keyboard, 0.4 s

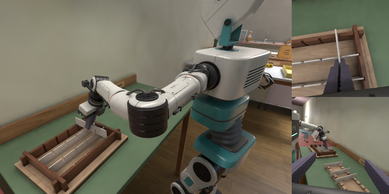R 393 213 1055, -91 7 -41, -42 -3 91, 128. L -260 447 591, -38 90 22, 50 0 87, 3. Base. Camera 538, 1 44 90, 100 -2 0

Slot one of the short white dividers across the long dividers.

L> d1 f10 x3
